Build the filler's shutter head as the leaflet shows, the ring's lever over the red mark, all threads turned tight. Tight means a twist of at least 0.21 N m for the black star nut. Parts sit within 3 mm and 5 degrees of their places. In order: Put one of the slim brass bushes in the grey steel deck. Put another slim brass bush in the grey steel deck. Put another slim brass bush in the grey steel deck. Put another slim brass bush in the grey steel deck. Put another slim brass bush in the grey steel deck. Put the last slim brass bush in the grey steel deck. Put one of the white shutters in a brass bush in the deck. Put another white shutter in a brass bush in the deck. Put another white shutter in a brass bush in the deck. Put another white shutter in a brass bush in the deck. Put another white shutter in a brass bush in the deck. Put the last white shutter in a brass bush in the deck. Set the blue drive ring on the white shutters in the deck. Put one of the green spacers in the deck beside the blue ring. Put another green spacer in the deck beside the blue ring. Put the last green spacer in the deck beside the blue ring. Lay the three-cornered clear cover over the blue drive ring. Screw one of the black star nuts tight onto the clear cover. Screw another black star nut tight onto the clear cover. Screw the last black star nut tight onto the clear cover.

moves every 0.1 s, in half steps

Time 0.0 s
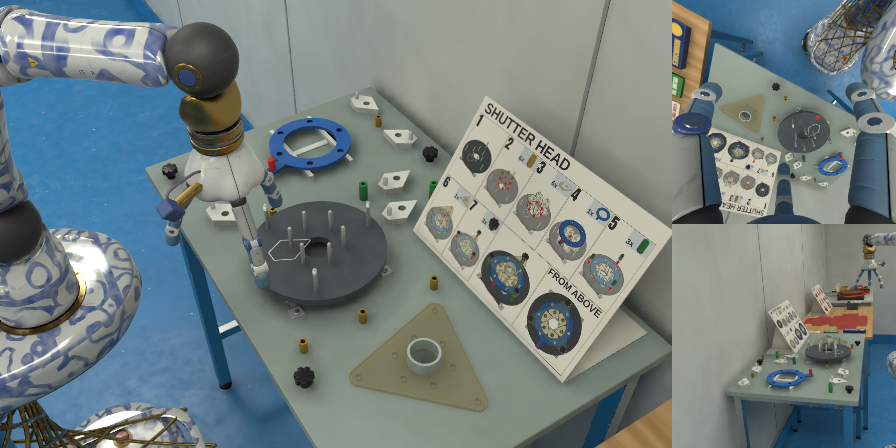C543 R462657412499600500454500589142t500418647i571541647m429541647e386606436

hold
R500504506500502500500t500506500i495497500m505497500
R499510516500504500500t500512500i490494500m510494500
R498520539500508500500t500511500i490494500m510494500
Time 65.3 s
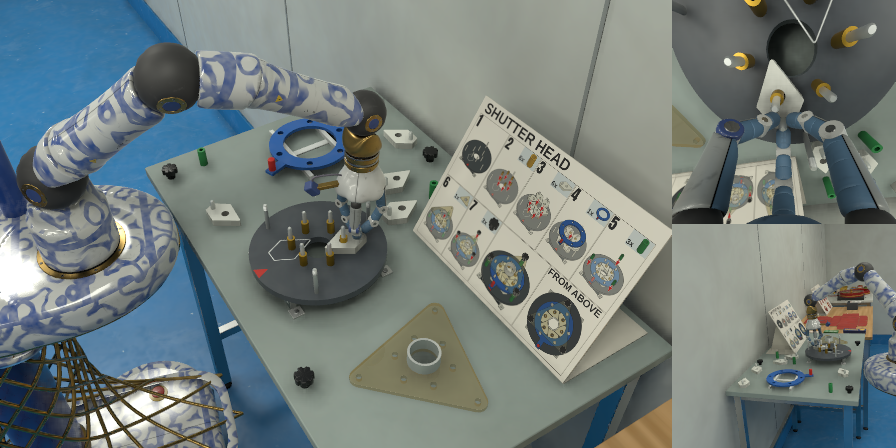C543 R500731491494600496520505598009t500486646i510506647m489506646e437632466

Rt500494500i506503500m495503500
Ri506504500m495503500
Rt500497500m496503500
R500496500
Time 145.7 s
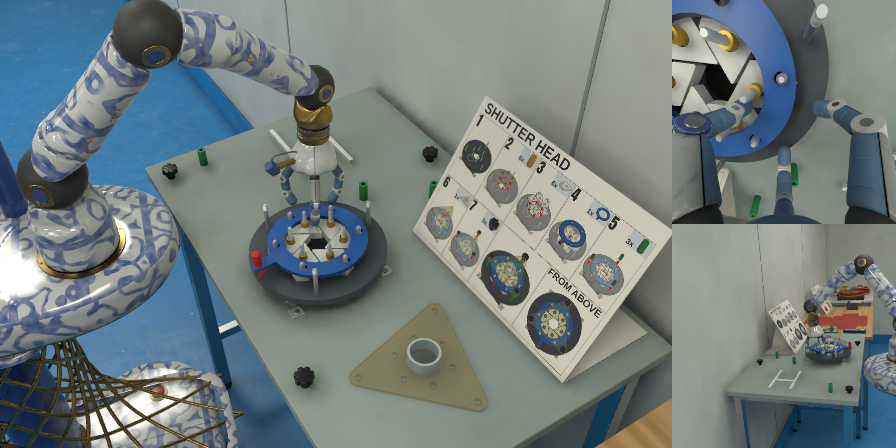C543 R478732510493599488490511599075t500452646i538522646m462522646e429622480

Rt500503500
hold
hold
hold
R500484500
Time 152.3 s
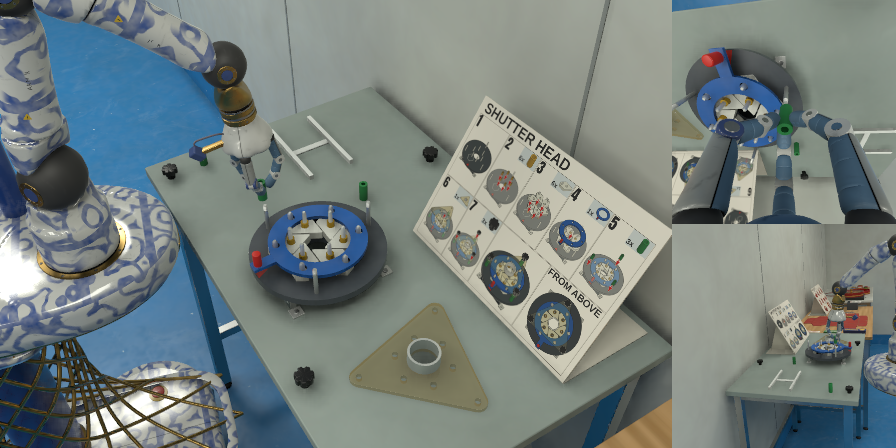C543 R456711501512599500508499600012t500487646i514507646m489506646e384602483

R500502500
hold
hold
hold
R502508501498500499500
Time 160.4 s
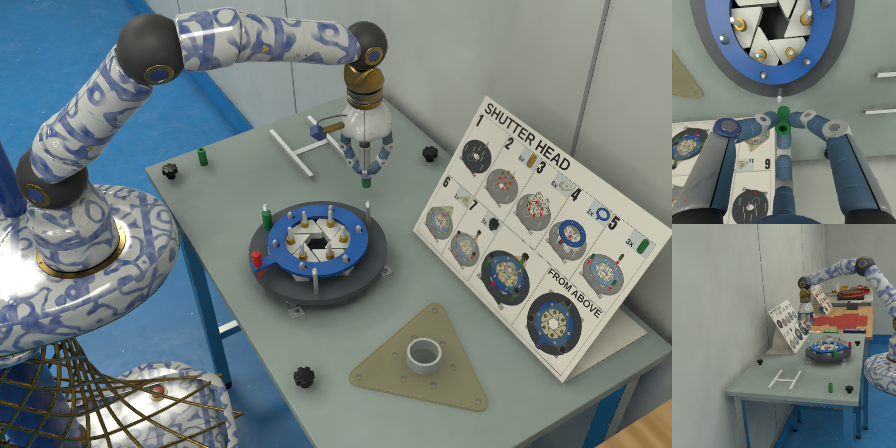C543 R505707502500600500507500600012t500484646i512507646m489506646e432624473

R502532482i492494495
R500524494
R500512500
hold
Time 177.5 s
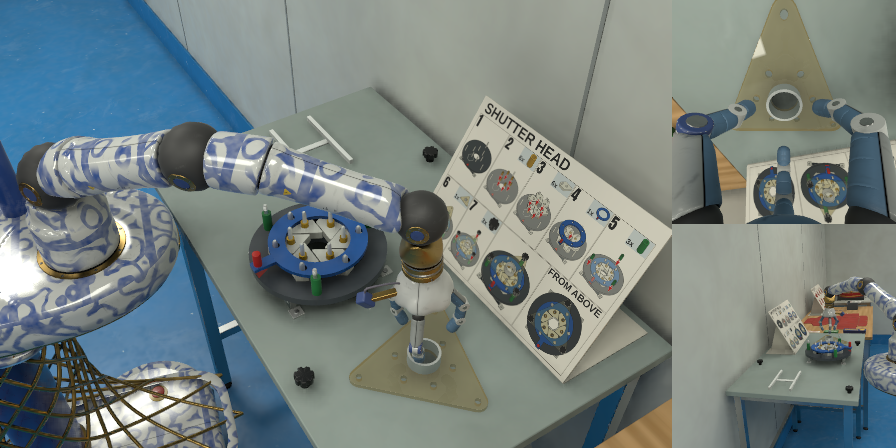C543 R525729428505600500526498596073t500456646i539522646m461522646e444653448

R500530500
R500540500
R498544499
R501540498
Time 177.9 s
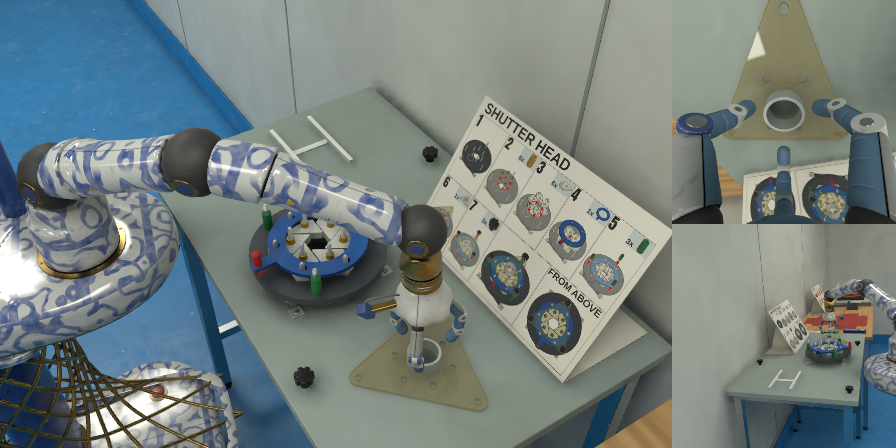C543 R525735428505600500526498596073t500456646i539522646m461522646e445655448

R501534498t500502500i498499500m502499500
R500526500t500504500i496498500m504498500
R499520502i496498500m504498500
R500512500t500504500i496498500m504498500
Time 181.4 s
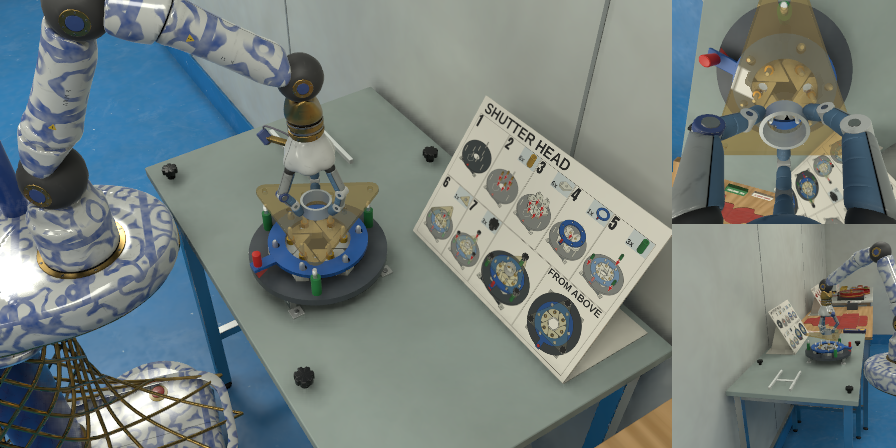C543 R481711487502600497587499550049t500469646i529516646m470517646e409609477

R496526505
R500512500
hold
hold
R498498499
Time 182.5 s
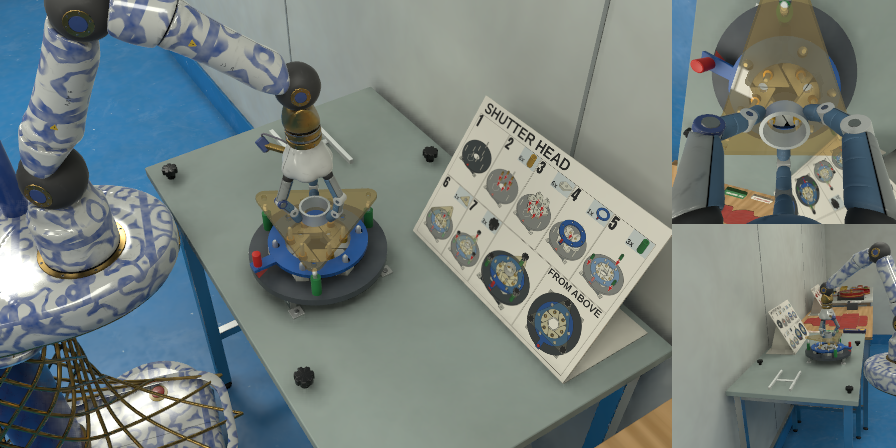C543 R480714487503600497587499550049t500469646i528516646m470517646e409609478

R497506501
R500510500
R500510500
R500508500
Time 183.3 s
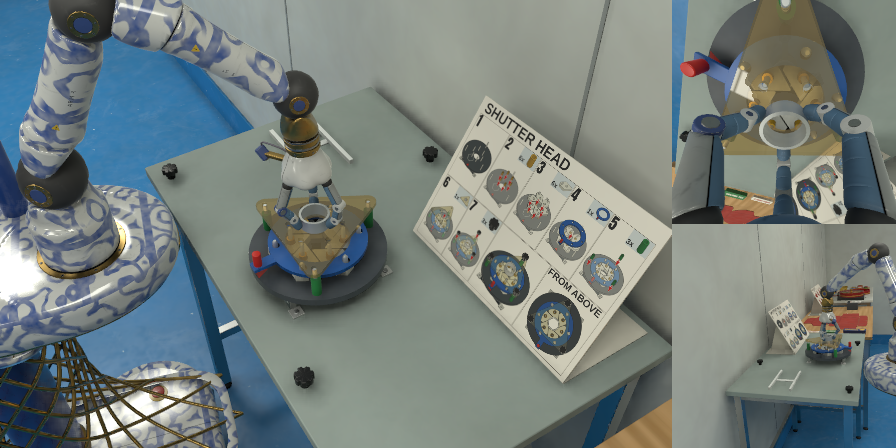C543 R480719487505600496586498550049t500469646i528516646m470517646e411610478

R500510500
R500510500
R500512500t500511496i484492494m516492494
R500508500t500504499i494497499m506497499
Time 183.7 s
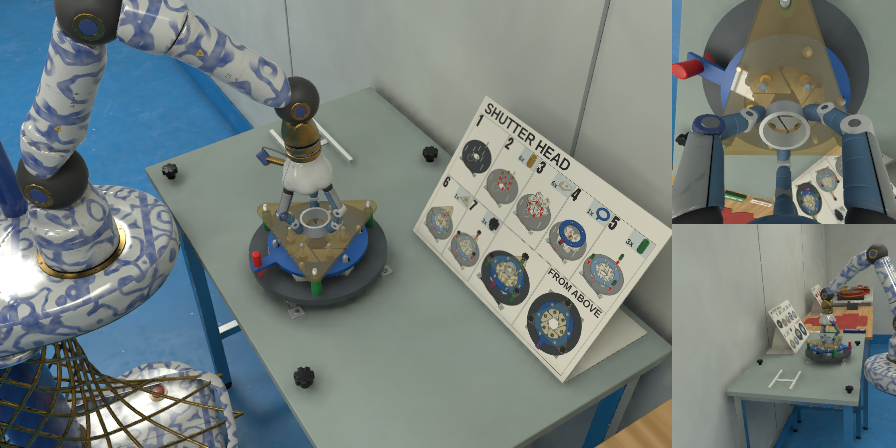C543 R480722487505600496586498550050t500469646i529516646m470517646e413611478

R498502499t500499500i501500500m499500500
Rt500499500i501501500m499501500
R500500500t500498500i501501500m499501500
Rt500498500i502501500m499501500
Rt500494500i505503500m496502500
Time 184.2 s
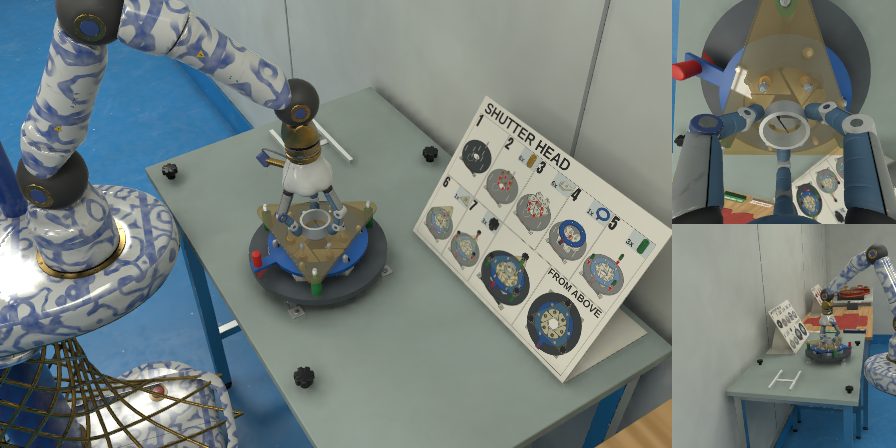C543 R480722487505600496586498550055t500466646i531518647m468518647e413611478

Rt500493500i505503500m495503500
Rm497502500
Rt500497500
R500496500i501501500
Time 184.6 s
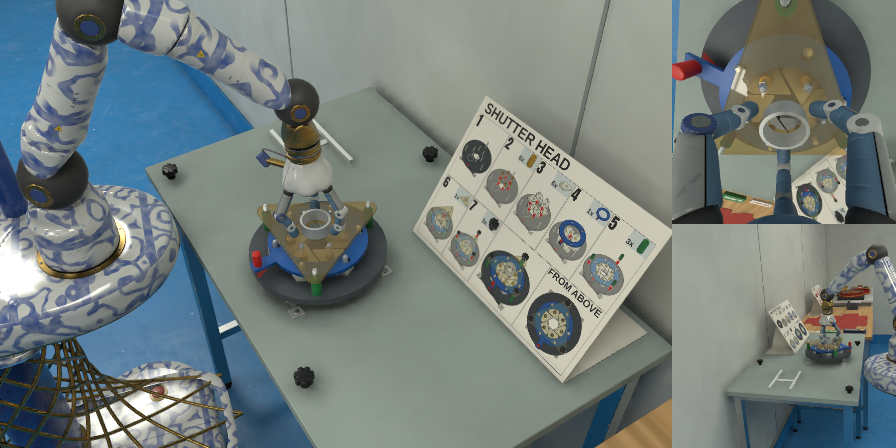C543 R480722487505600496586498550066t500459646i535520647m464520647e413611478

R498484499
R499466497
R499446483
R498438461500496500500t500502500i497499500m503499500
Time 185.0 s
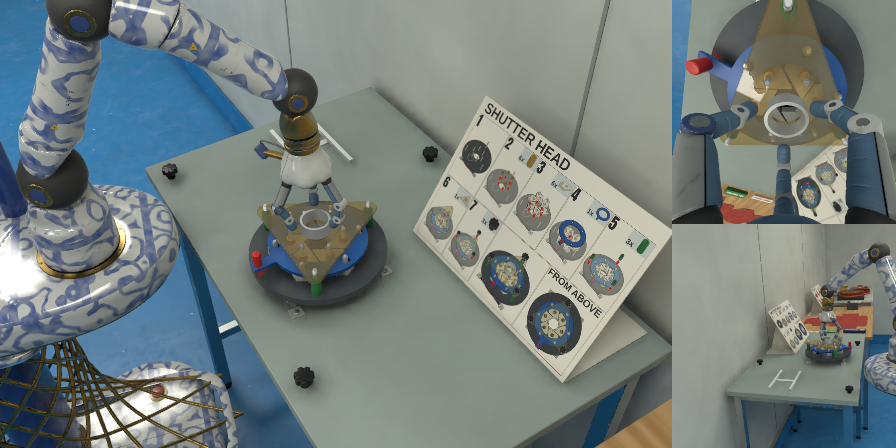C543 R480716486505600496586498550067t500458646i536521647m464520647e409609478

R496460429499472502500t500508500i496497500m505498500
R494488401499448504500t500504500i496497500
R493510384500440506500t500504500i496497500m505497500
R491518377498442506500t500504500i495498500m504497500
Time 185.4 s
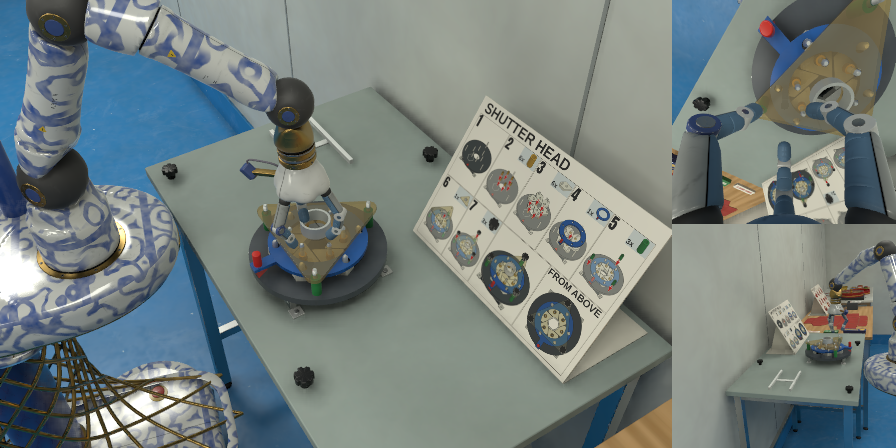C543 R479711470504600497571499570057t500464646i532518647m468519647e406608471

R492520375499444504500t500502500i497499499m503498499e508514442
R492520375499444504500t500506499i493496498m507496498
R490520375499444502500t500500501i499499500m501499500
R491520379499444502500t500504499i495497499m505497499
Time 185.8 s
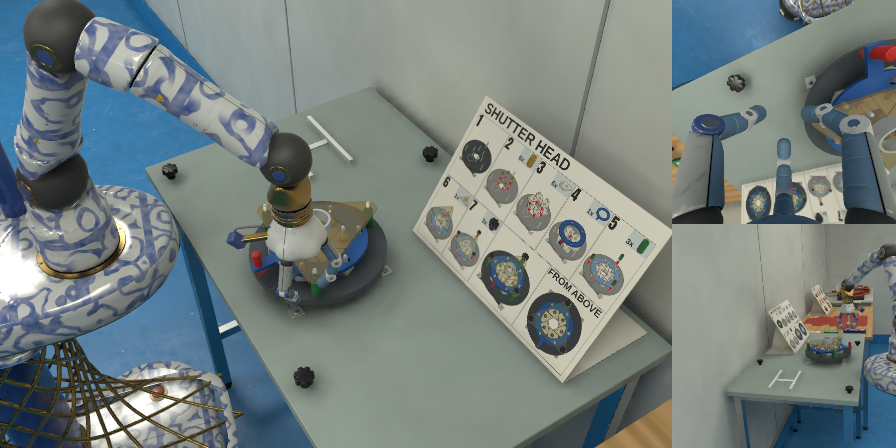C543 R477716440501600499532500595045t500469646i526515646m474515646e408612459

R493524393499446502500t500499500i502501501m498501501
R495530412499454502500
R496542440499472502500
R498552466
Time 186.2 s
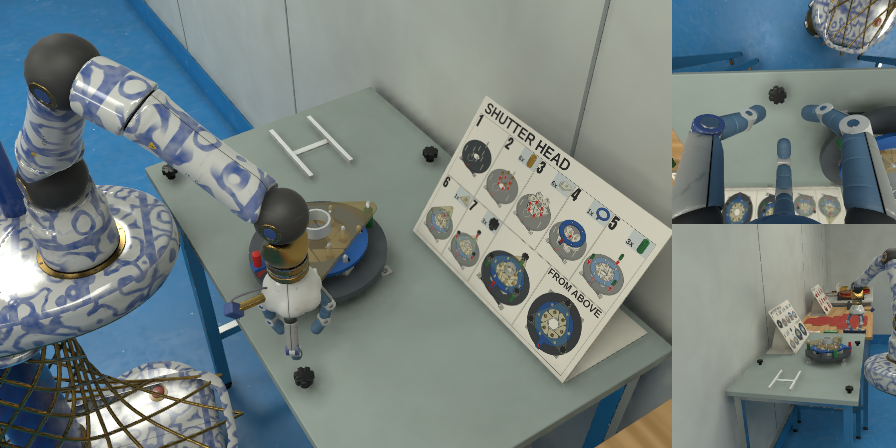C543 R475722422500600501501499600047t500468646i527516646m473515646e411618447

R499546485498498499500
R499528496
R500512500
R500506500
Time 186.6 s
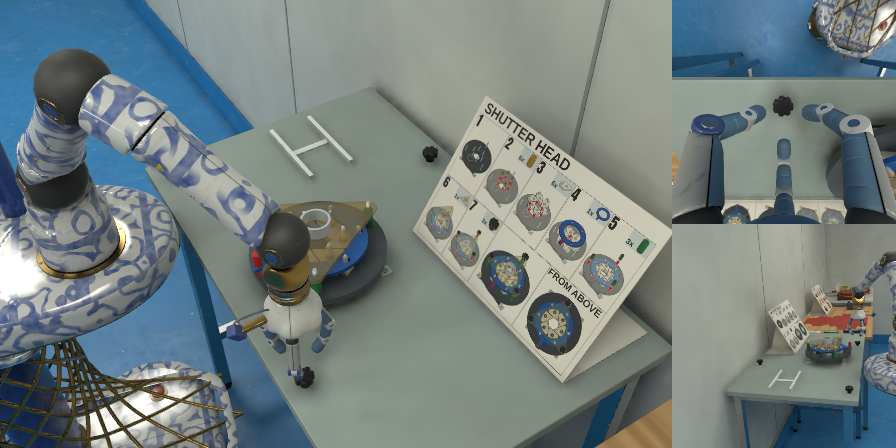C543 R475729419500600500500500600048t500468646i528516646m473516647e413621444

hold
hold
hold
hold
R502512501
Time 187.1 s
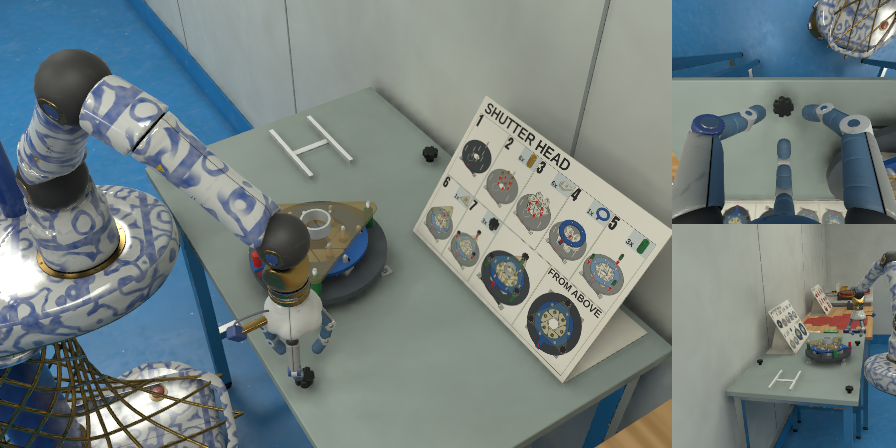C543 R475730419500600500500500600048t500468646i528516646m473516647e413621444

R504528501
R504538501
R503540503
R503538503
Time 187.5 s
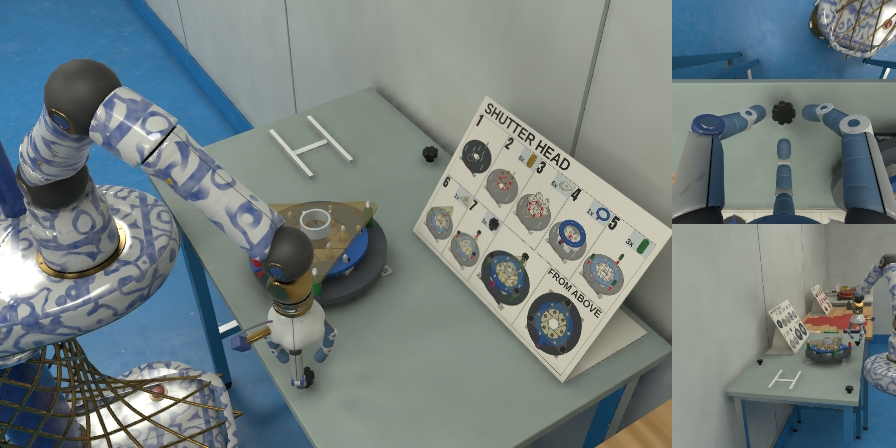C543 R476736419500600500500500600048t500468646i528516646m473516647e416624443

R502532501t500501500i498499500m502499500
R501524498t500504500i496498500m504498500
R498518499
R500510500t500504501i496498500m504498500
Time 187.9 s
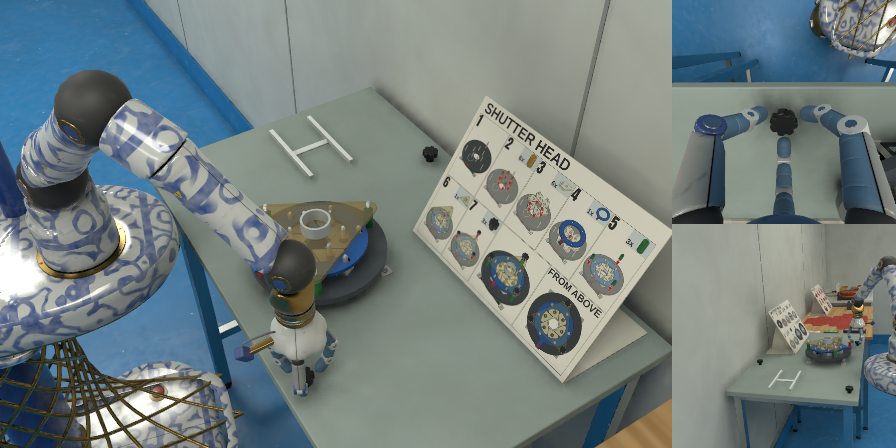C543 R476742420500600500500500600041t500471646i525514646m476514647e419627441

R500504500t500504501i496498500m504497500
Rt500504500i496498500m504497500
Rt500506500i496498500m504497500
Rt500505500i496497500m504498500
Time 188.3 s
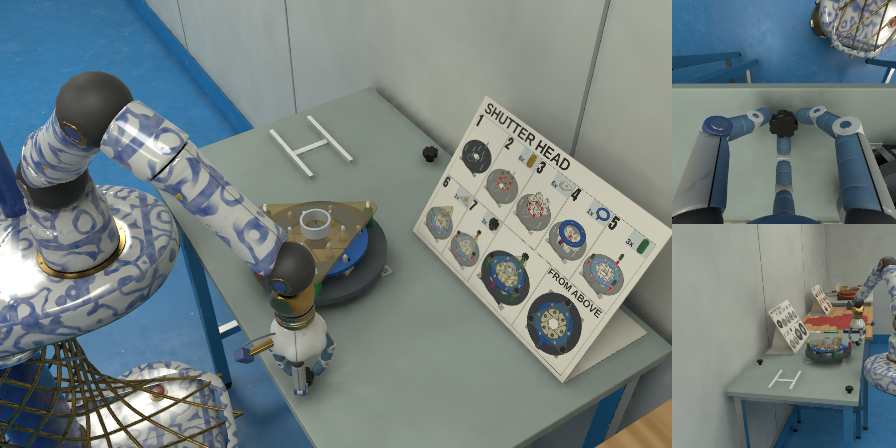C543 R476743420500600500500500600031t500476647i521512647m480511647e419627441

Rt500501500i496497500m501500500
R500496500t500503498i497498498m504498498
R500482500t500507497i492495496m509494496
R499462502t500509496i491495495m511494495
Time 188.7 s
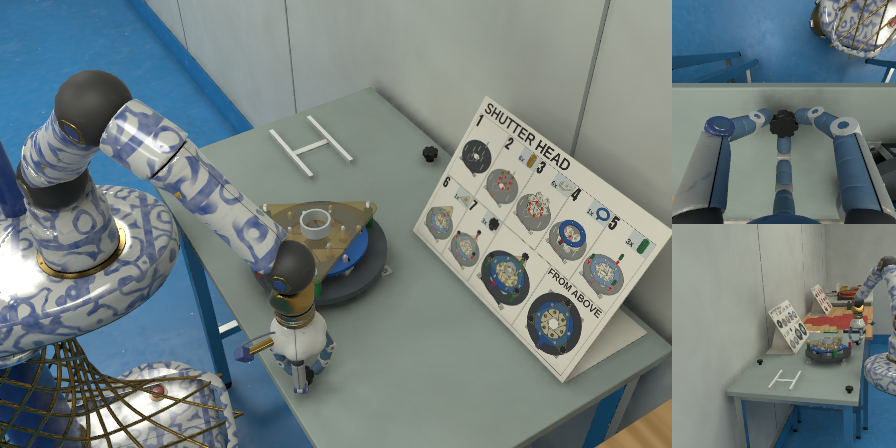C543 R476742420500600500500500600029t500477647i519511646m481511647e418626441

R501434511t500508497
R502414520500494500500m509494496
R503420535500468500500t500508497i491494496m510493495
R506434552502438501500t500509496i489494495m511493494
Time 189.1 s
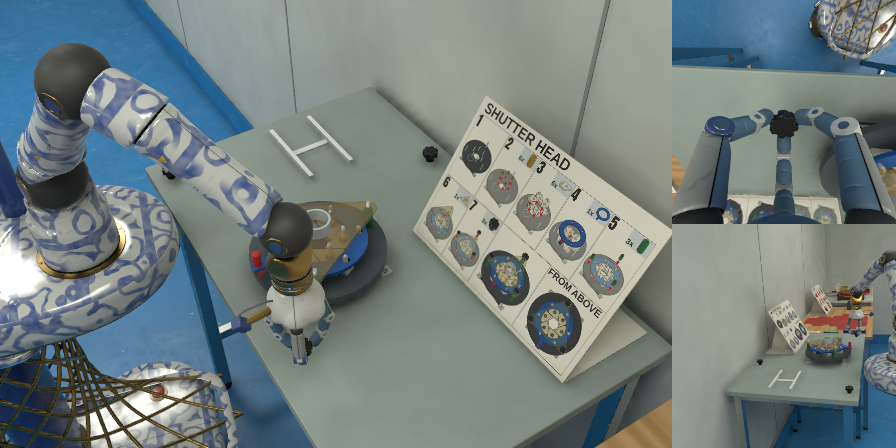C543 R477726424500600499490501600028t500478646i519511646m481511646e412619447

R509442575501414503500t500511496i488493495m513492494
R510440592500402500500i487492494m513492494
R510440600500400500500
R509444595500402500500
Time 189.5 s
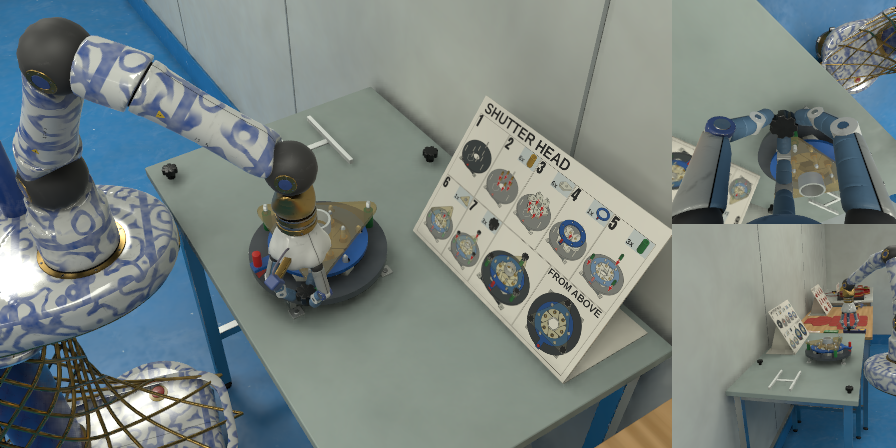C543 R479713442500600500430501571027t500478646i519511646m482511646e407614453

R510458581500406500500
R506474565502416501500
R505502548502446501500
R505524535502478501500
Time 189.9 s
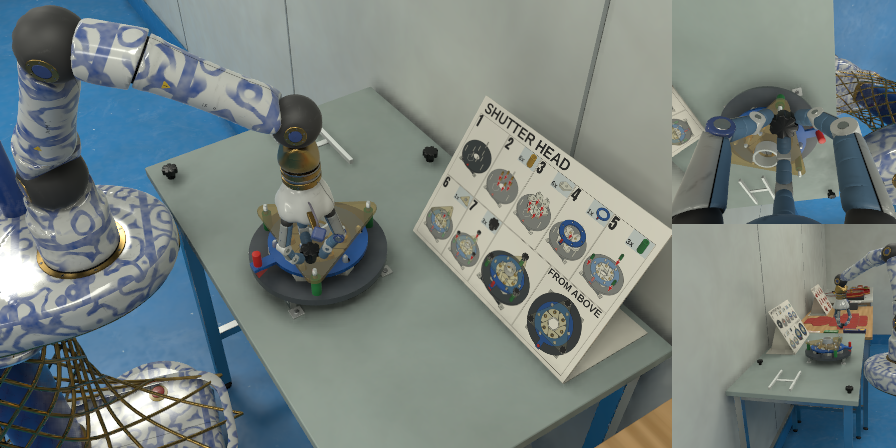C543 R480708456500600500402500521027t500478646i519511646m482511646e406612456

R503532522
R499526508
R500514500
R501506498
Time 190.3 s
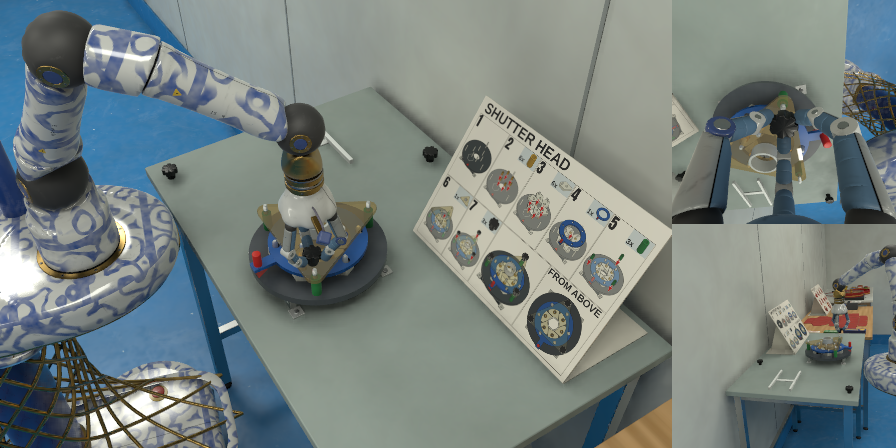C543 R480713459500600500402500519027t500478646i519511646m482511646e409613455

hold
hold
hold
R499508502
R501518503503500499500
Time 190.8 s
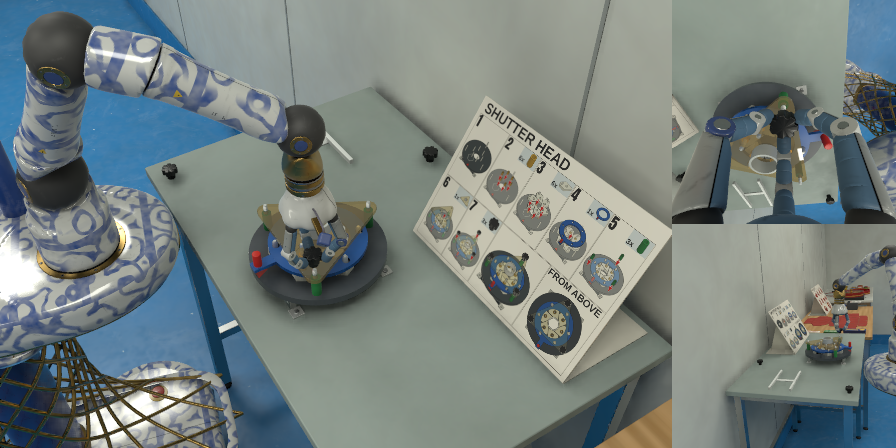C543 R480714459500600500402500520027t500478646i519511646m482511646e409614455

R502518501
R500514500
R500510500
R500510500
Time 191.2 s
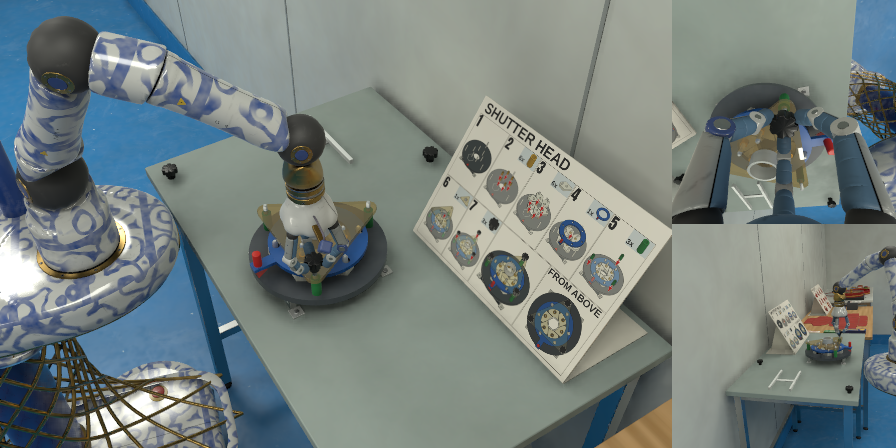C543 R481718459500600501402500519027t500478646i519511646m482511646e410615454

R500508500
R500508500i488492494m512491493
R500506500
R500504500
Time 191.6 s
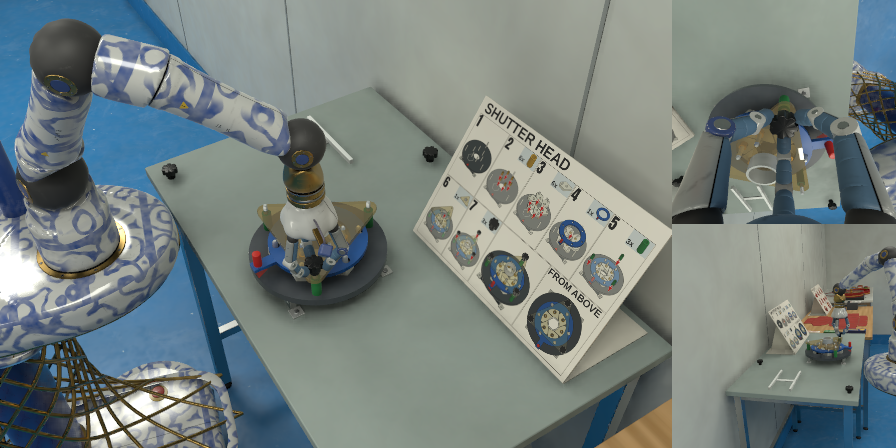C543 R481719459500600501402500520027t500478646i519511646m482510646e411615453

hold
hold
R502502501500550500500
R502504501500598500500
R502504501500620500500
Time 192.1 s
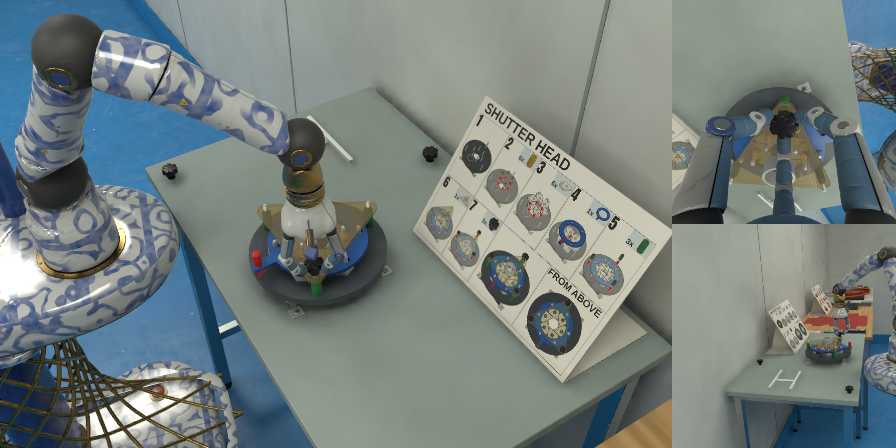C543 R481719459501600501414500551027t500478646i519511646m482510646e411614456

R503502499502622501500
R503504499502624501500
R501504498500624500500
R501502498500624500500
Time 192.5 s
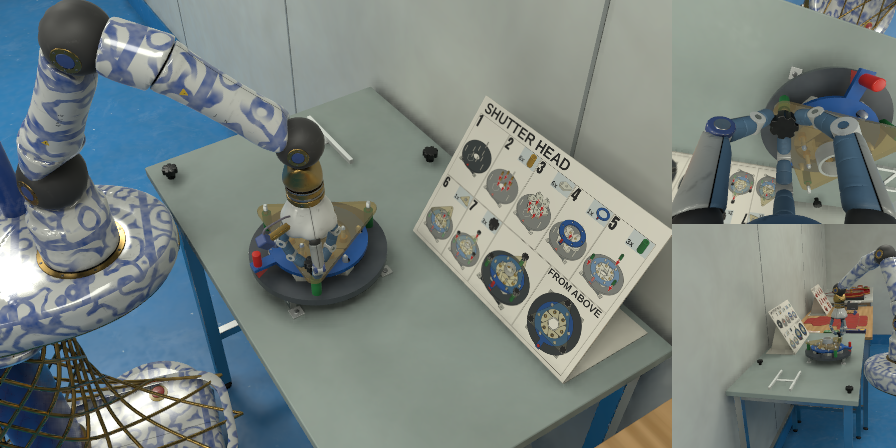C543 R481719459502600500475500597027t500478646i519511646m482511646e412613463

R501504498502622501500
R501504498502622501500
R501504498502622501500e508500515
R501504498500622500500
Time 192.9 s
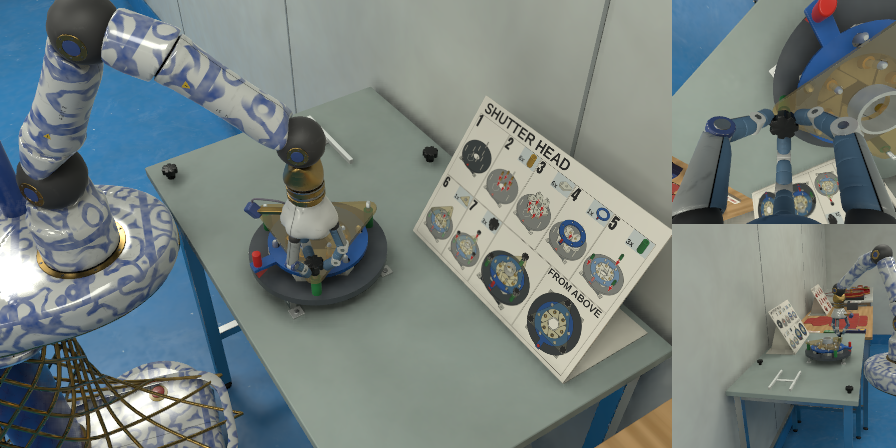C543 R481719459501600499568500573027t500478646i519511646m482511646e413612467

R499504497500624500500
R498504499502624501500
R499504497502624501500
R498504499500622500500
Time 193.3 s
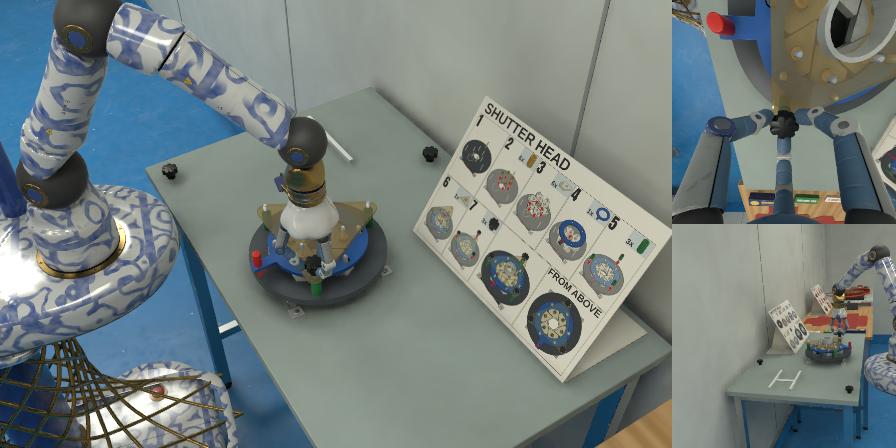C543 R481719459500600499600500504027t500478646i519511646m482511646e414612472

R498504499500622500500
R498504499502622501500t500511495i487493494m511490494
R498504499502624501500
R498504499500624500500
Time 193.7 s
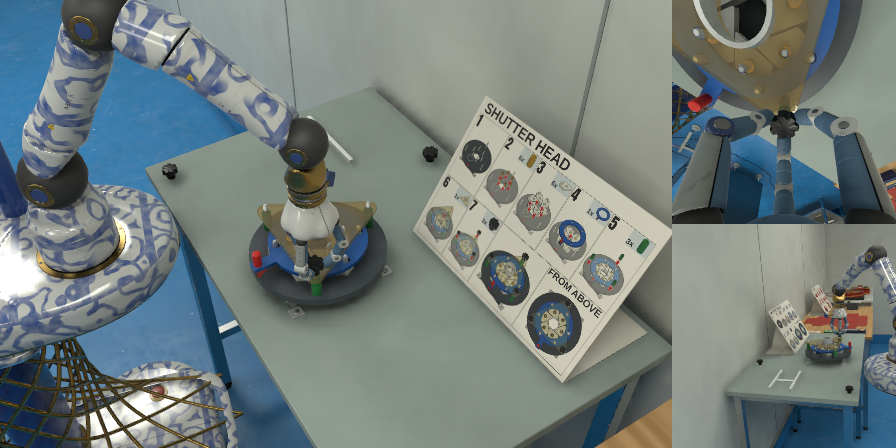C543 R481719459499600500557501418027t500478646i519511646m482510646e416612476

R500504500500622500500
R499504502500622500500
R499504502500624500500e505504516
R500504500500624500500
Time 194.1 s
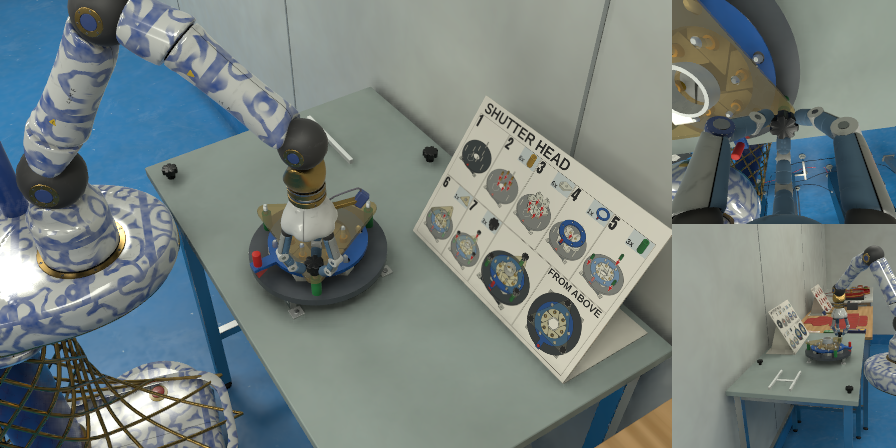C543 R481720459499600501483501401027t500478646i519511646m482510646e416613480

R500504500502622501500
R500504500502622501500
R500504500499614502500t500508497i490495496m509493496
R500504500499568502500t500503499i497498499m503498499
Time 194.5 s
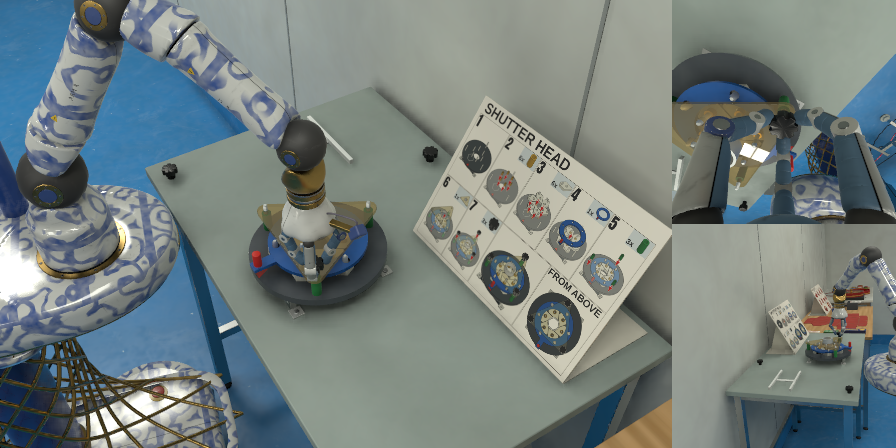C543 R481720459500600501409501459027t500478646i518511646m481510646e417613485

R500504500500512500500t500499500i501500500m500501500
R500504500500450500500i501500500m499500500
R500502500498406499500t500498500i502501500m499500500
R500500500499386497500t500498500i502501500m498501500
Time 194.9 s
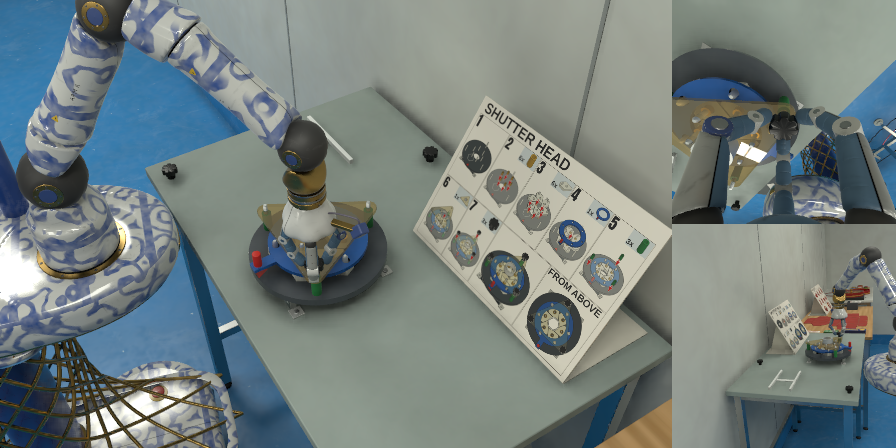C543 R481720459500600501422500437031t500476646i520512646m479511646e417613483

R500498500501382498500t500495500i505502500m495504500
R500500500500382500500t500494500i505503500m494504500
R500500500500382500500
R500500500501382498500
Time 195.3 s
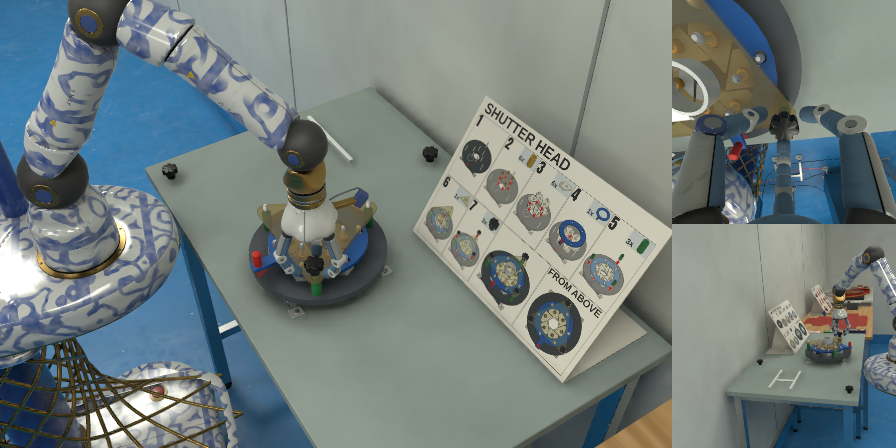C543 R481720459499600501498501400043t500470646i525515646m474514646e416613479

R500498500501382498500m499501500
R500498500499384497500i501500500
R500500500498384499500
R500500500500382500500
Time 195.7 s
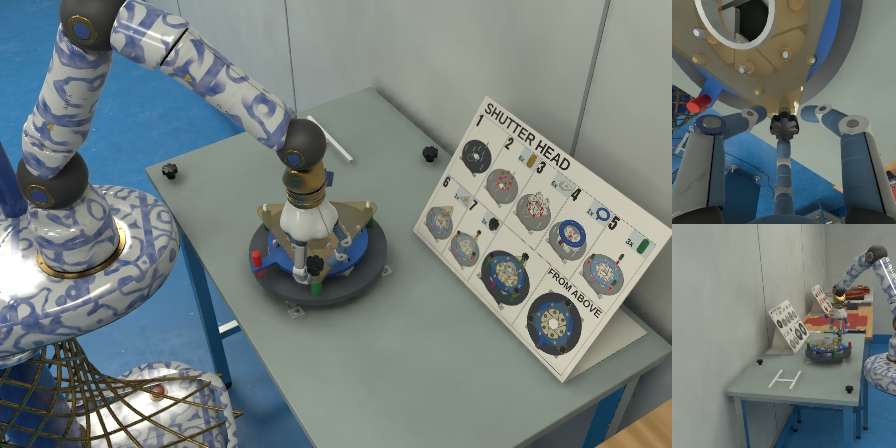C543 R481720459500600500575500433045t500469646i526515646m473515646e415612475

R500500500500382500500
R500500500500384500500
R500500500500384500500
R501500498501384498500e494500473
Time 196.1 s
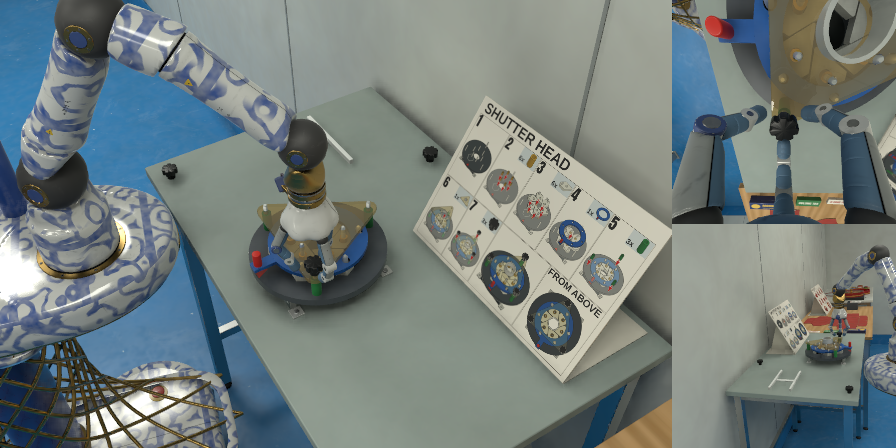C543 R481720459499600501599500514045t500469646i527515646m473515646e414613471

R500498500499382497500
R500498500498384499500
R500500500498384499500
R500500500500384500500
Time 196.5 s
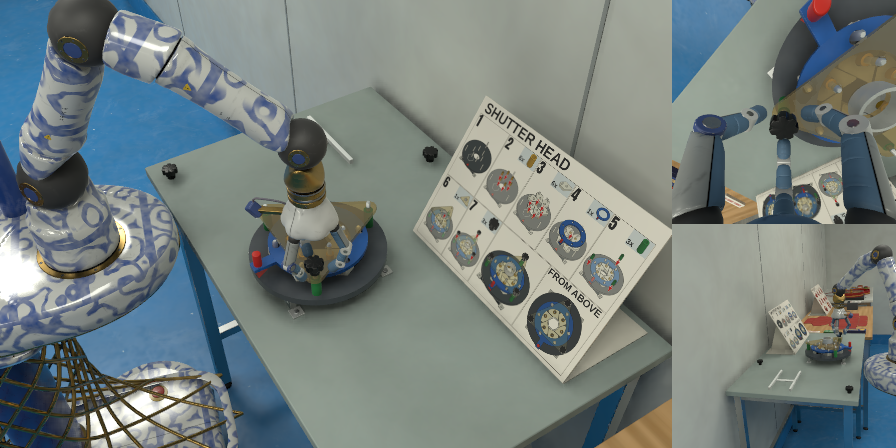C543 R481720459500600500563500578045t500469646i527515646m473515646e413613466

R500500500500382500500t500502500i499499500m502499500
R500500500500382500500t500504500i497498500m504498500
R500500500498382499500t500504500
R500498500498382499500t500504500i497498500m504498500
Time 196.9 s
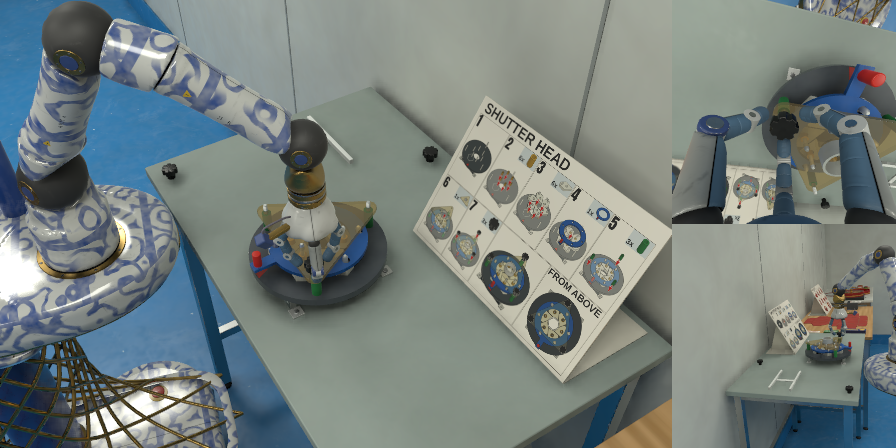C543 R481720459500600500471500596039t500473646i524514646m476514646e413613461

R500498500500390500500t500504500i497498500m504498500
R500500500500430500500t500504500i497498500m504498500
Rt500504500i497498500m504498500
Rt500504500i497498500m504498500
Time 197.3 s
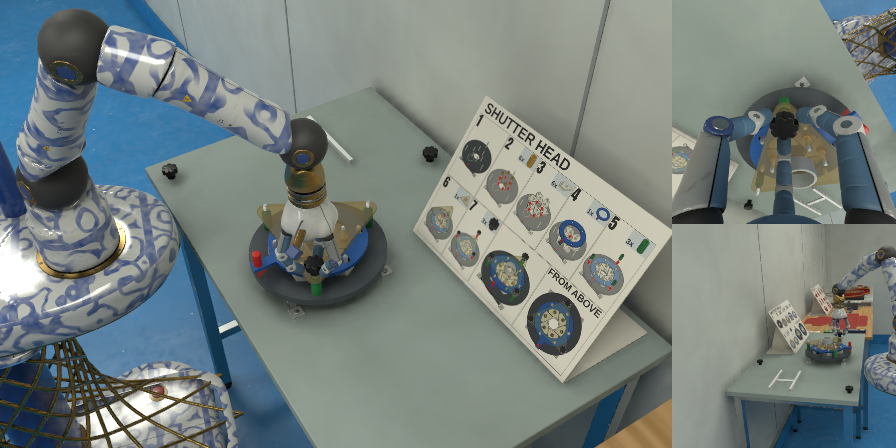C543 R481720459500600500426500568031t500477646i521512646m480512646e412614458

Rt500499500i497499500m499500500
R498500499500508500500t500502499i499500500m502499499
R500500500500550500500t500506497i494497497m508495496
R500500500502594501500t500509497i491495496m511494495
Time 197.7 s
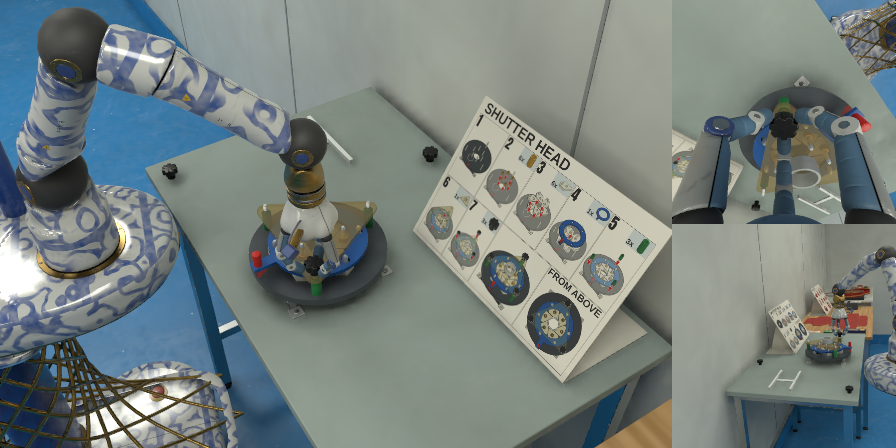C543 R481720459500600500437500578029t500478646i520511646m481512646e412614459

R500500500502616501500m511493495e503496518
R500500500500620500500t500509497i489495496m511492495
R500500500500620500500t500510496i488495495m512491494
R500500500500622500500m513490494
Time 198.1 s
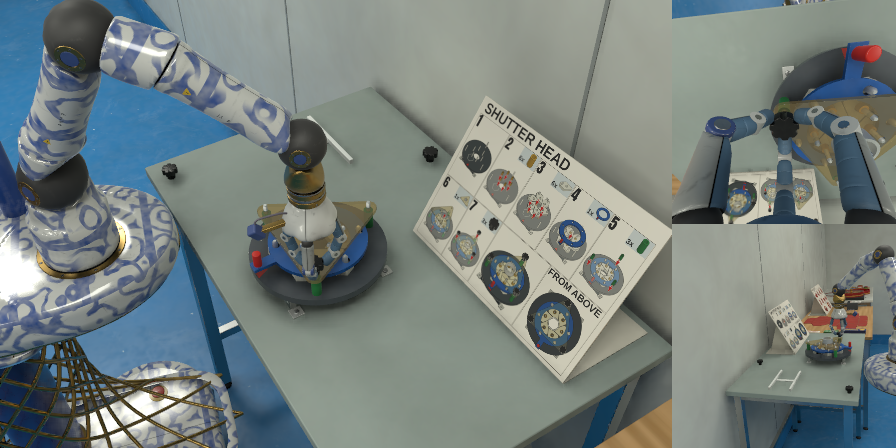C543 R481720459500600500519500598027t500479646i520510646m482512646e413613464

R500500500500622500500i487495494
R500500500502622501500m512490494
R500500500502620501500
R500500500500620500500
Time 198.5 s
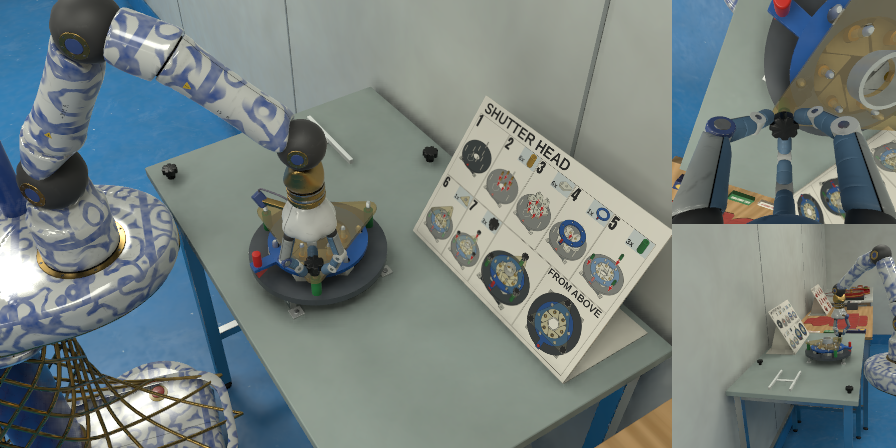C543 R481720459500600500588500547027t500479646i519510646m482511646e414612469

R500500500500620500500
R500500500502622501500
R501500498502622501500
R500500500500620500500
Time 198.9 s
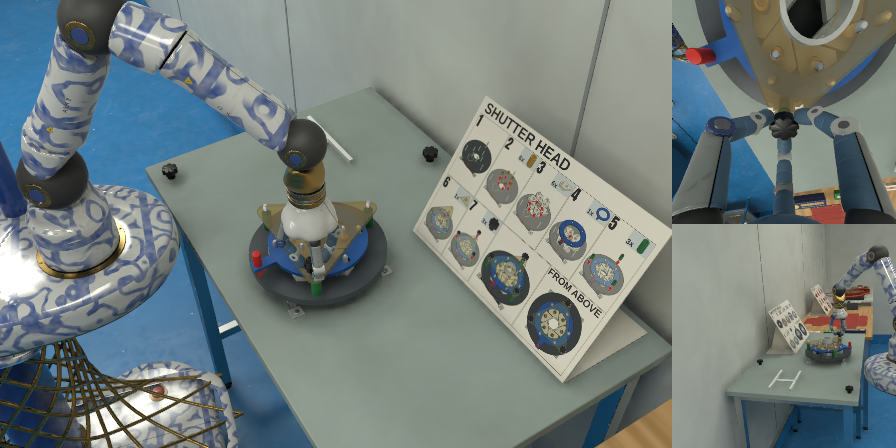C543 R481720459500600500592500461027t500479646i519510646m482511646e415612473

R500500500500620500500
R500500500500622500500
R501500498500620500500e504502514
R500500500500620500500
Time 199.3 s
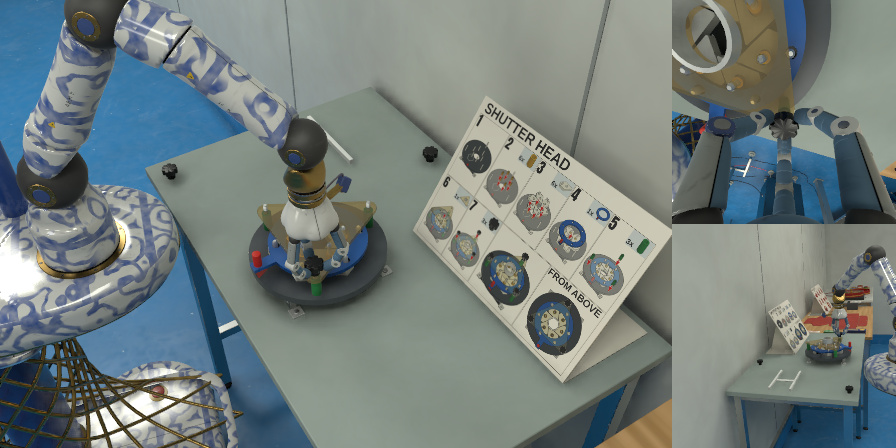C543 R481720459500600500527500404027t500479646i519510646m482511646e416613478

R500500500500622500500
R500500500500622500500
R498500499500622500500
R498500499500620500500m512489494
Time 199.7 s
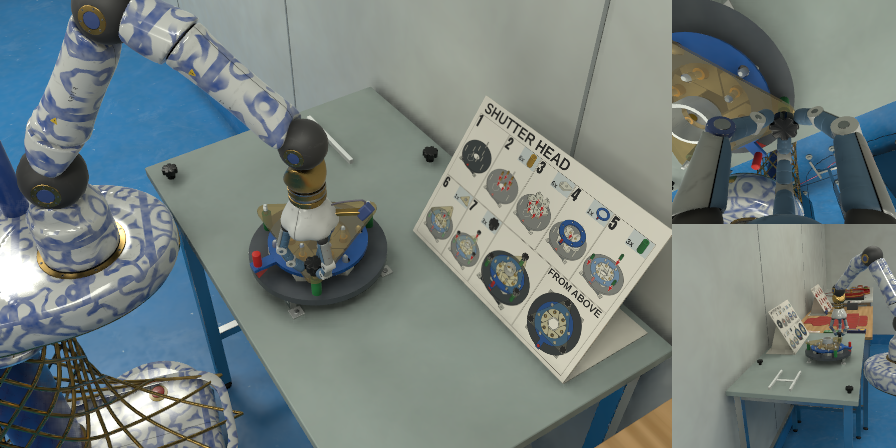C543 R481720459500600500442500419027t500478646i519510646m482511646e417613482

R500500500500620500500
R500500500500620500500
R500500500500620500500
R500500500498612499500t500508497i491497496m509492495
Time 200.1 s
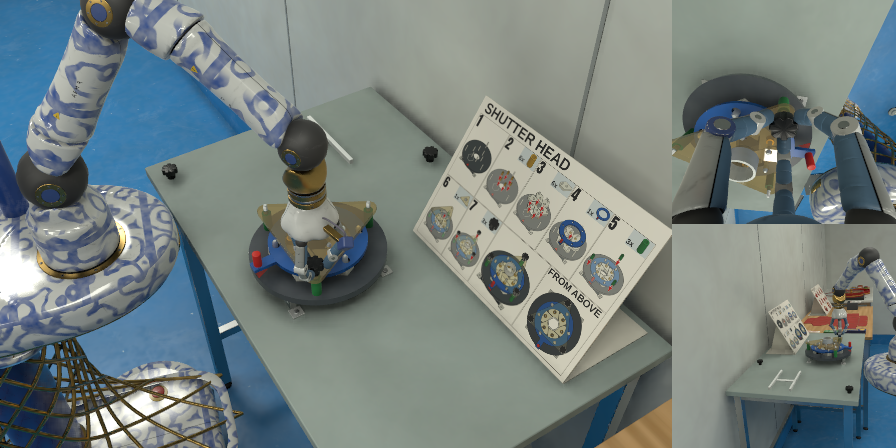C543 R481720459500600501400500494027t500478646i519510646m481511646e418614487

R500500500498566499500t500503499i497499499m503497499
R500500500500508500500t500499500i501500500m500501500
R500500500500446500500t500499500m499501500
R500500500500404500500t500498500i502501500m499501500
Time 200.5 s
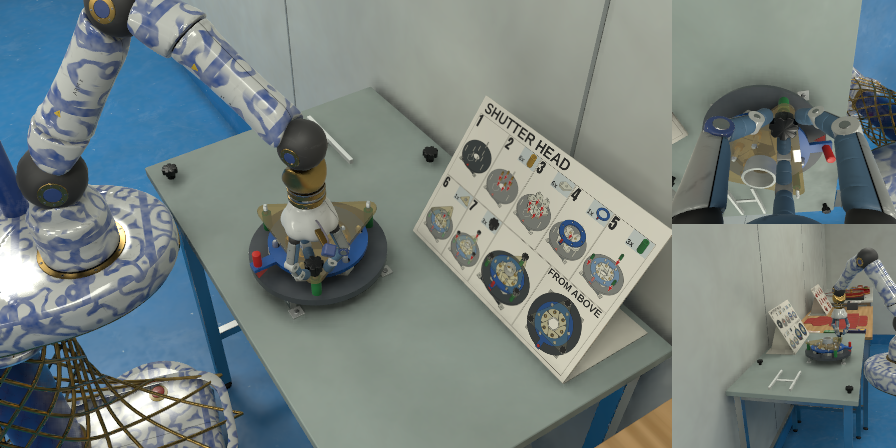C543 R481720459500600500400500506031t500477647i520511646m480512647e418614489

R498500499500384500500t500498500i502501500m498501500
R500500500500380500500t500494500i505503500m495503500
R500500500498380499500t500494500i505503500m494503500
R500498500498380499500
